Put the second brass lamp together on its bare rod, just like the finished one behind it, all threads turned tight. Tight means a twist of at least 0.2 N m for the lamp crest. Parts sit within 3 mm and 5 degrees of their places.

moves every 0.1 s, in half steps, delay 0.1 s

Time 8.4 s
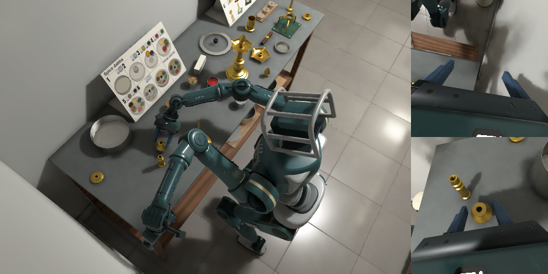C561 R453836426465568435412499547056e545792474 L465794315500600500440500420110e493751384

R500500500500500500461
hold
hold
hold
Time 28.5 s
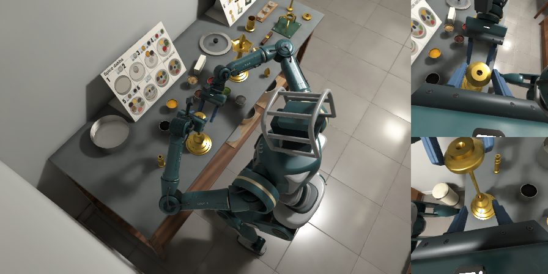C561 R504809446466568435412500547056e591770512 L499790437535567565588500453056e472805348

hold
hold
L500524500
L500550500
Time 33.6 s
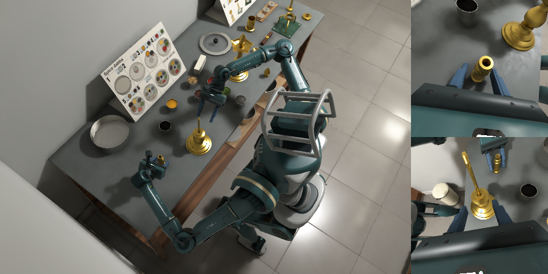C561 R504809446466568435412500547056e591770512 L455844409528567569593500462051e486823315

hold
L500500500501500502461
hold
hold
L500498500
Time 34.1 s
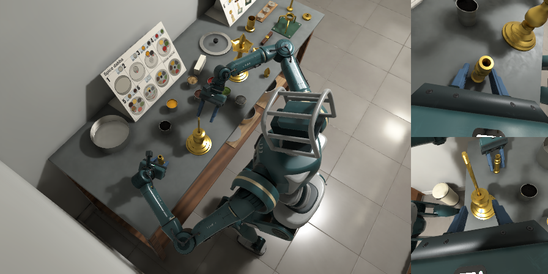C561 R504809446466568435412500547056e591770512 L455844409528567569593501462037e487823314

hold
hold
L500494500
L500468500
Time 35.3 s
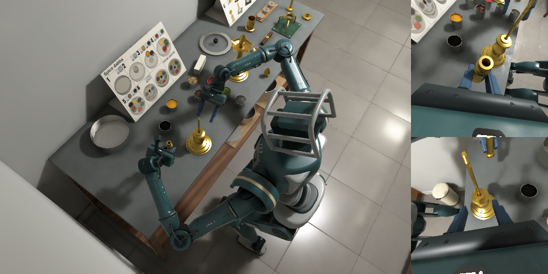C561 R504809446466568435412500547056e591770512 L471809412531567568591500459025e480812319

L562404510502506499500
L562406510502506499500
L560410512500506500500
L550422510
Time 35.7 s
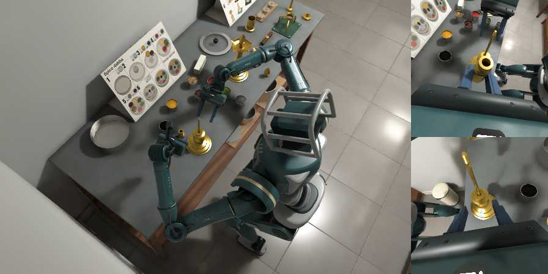C561 R504809446466568435412500547056e591770512 L485787415534567566589500454025e475805328

L538440507500502500500
L518466503
L506488500
hold
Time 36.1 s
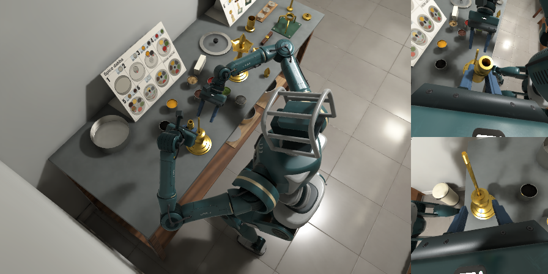C561 R504809446466568435412500547056e591770512 L490778416534567566589500453025e473800332

hold
L509500526
L520502554
L527504572
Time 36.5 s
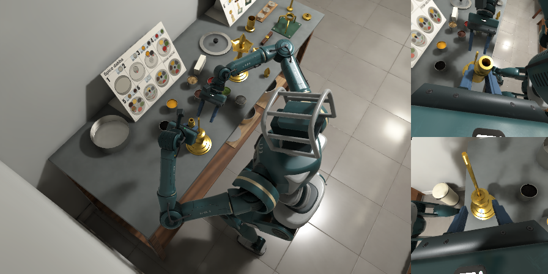C561 R504809446466568435412500547056e591770512 L493779423534567565588500453025e472800337

L528504573502500499500
L525506560
L519508547
L512510529
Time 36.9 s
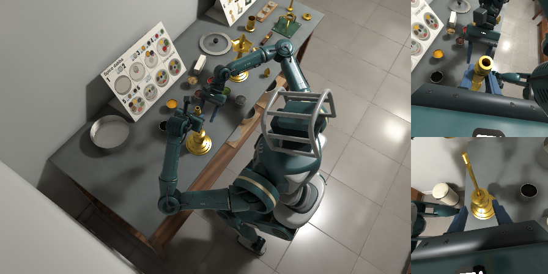C561 R504809446466568435412500547056e591770512 L498781435535567566588500453025e471799348

L506512516
L502512506
L501512502
L500512500
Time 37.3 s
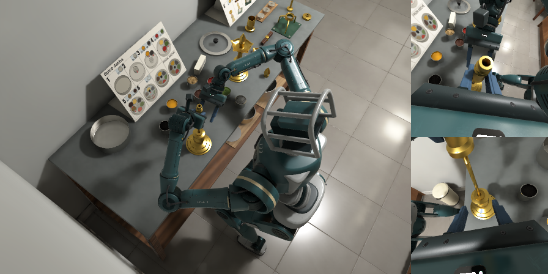C561 R504809446466568435412500547056e591770512 L499784437535567566588500453025e471801349

L499512498
L499512498
L500512500
hold
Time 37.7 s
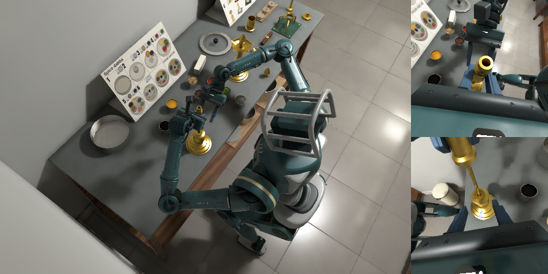C561 R504809446466568435412500547056e591770512 L499787437535567566588500453025e472803348

hold
L502498499
hold
L500502500
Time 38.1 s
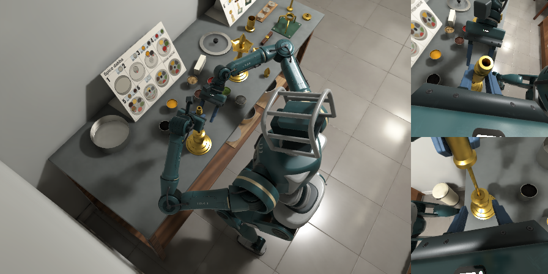C561 R504809446466568435412500547056e591770512 L499787437535567566588500453025e472803348

L500522500
L500544500
L500560500
L500568500
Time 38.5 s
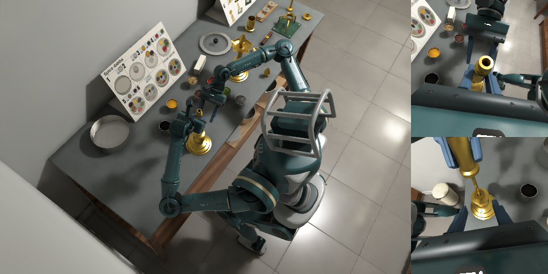C561 R504809446466568435412500547056e591770512 L499797437535567566588500453025e473808344

L500570500
L500568500
L501562502
L501552502
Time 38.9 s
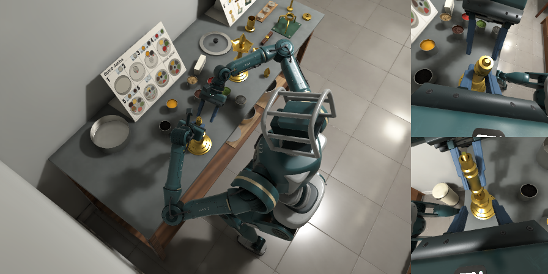C561 R504809446466568435412500547056e591770512 L498810437535567566588500453025e475816339

L503536500
L500522500
hold
L501502502498500501526
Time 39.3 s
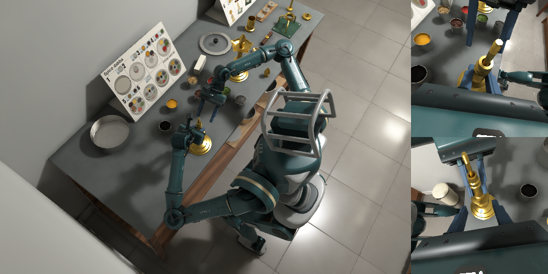C561 R504809446465568435412500547056e591770512 L499815437535567566588500453025e476818337

hold
hold
L500500500
hold
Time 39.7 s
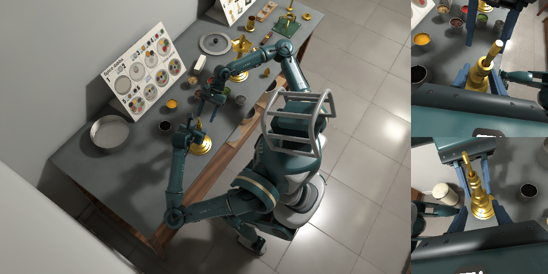C561 R504809446465568435412500547056e591770512 L499815437535567566588500453051e476818337

hold
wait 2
L493484485
L484464469
L477448454
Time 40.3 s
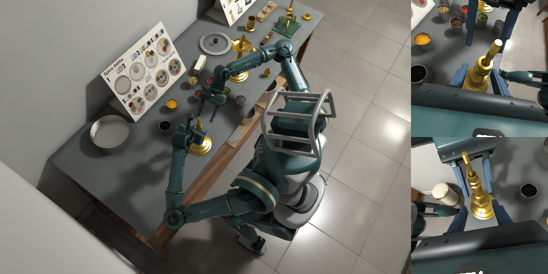C561 R504809446466568435412500547056e591770512 L497812434534567566588500453051e476816335

L471442448
L468452441
L465472435
L464506431500502500500
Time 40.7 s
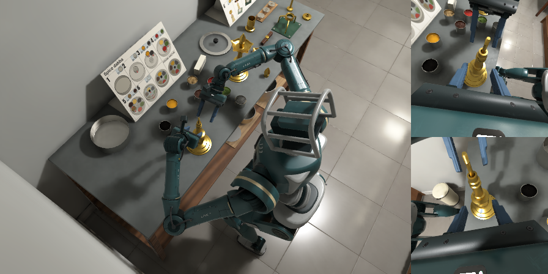C561 R504809446465568435412500547056e591770512 L491802423534567566589500453051e477811325

L465532435
L470538447
L479530463
L490516479
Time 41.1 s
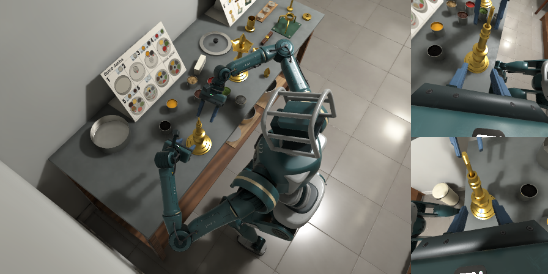C561 R504809446465568435412500547056e591770512 L484808410535567566588501453051e483811312

L496506493
hold
hold
R521498519504506499488
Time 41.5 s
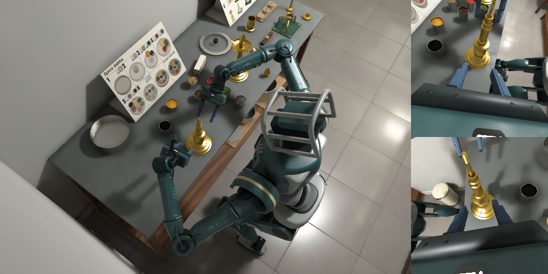C561 R504809446465568435412500547056e591770512 L484809408535567566588500453051e484811311

R545496543506512498500
R566492562506516498500
R576494570506520495500
R579494574508522493500
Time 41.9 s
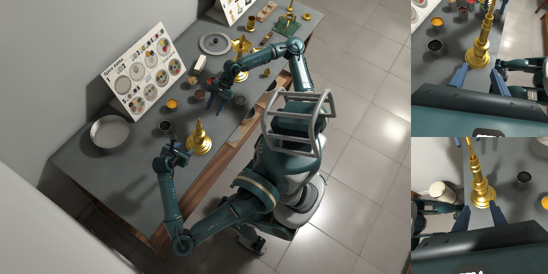C561 R519808459459572444419500559044e608769516 L484809408535567566588500453051e484811311

R582494577508522493500
R581494578508522493500e607518498
R579496580506522495500e603522491
R576500582505524493500
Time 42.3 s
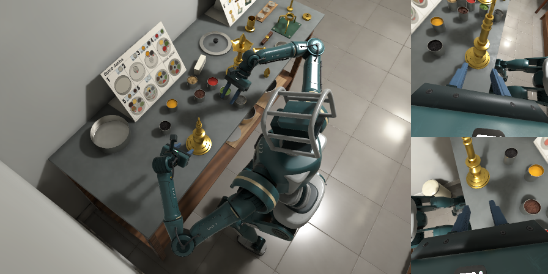C561 R534807474453575453429499570044e632773516 L484809408535567566588500453051e484811311

R576502585505526493500
R574502587505528493500
R571504586503528495500
R570506590502530496500
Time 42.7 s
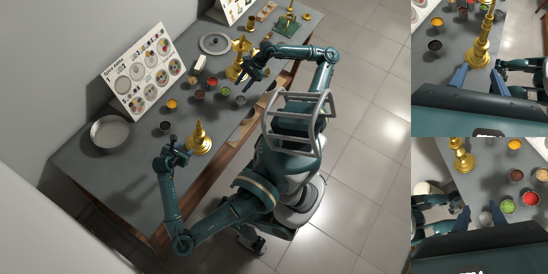C561 R549807492448578465444500583044e650784511 L484809408535567566588500453051e484811311

R567508593502530496500
R564510596503530495500
R562512597503530495500
R561514598502530496500
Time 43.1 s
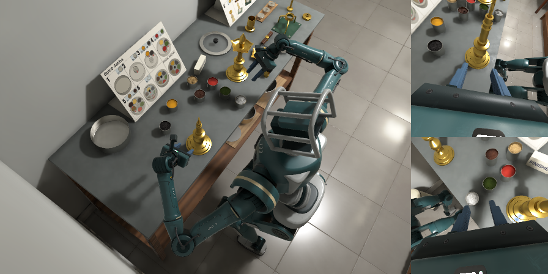C561 R563809512444580478464500593044e661793506 L484809408535567566588500453051e484811311

R559516600502528496500e524530479
R556520599502526496500e515522487
R552522600502524493500e509512492
R549524600502522493500e503502497
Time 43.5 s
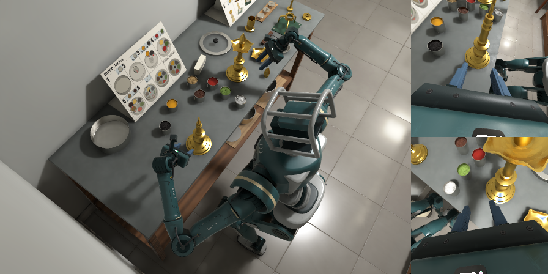C561 R575813533443581490483500599044e665798502 L484809408535567566588500453051e484811311

R546526600502520493500e497496503
R543530603502518493500e489490509
R540530602502518493500
R539530604502516493500
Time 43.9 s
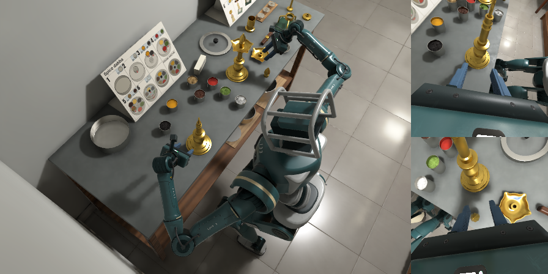C561 R586820558446584499498500600044e663796504 L484809408535567566588500453051e484811311

R536530601501514492500
R528526584502512493500
R521520564502510496500
R512510535
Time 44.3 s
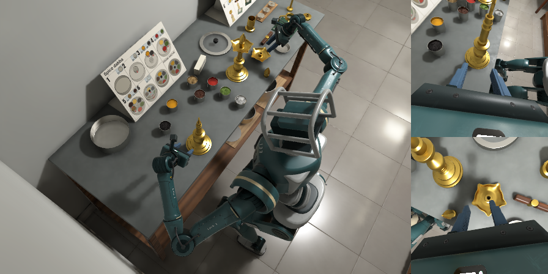C561 R592825574450586503506500600044e657791508 L484809408535567566588500453051e484811311

R503502513502502499500
R500500503502502499500
hold
hold
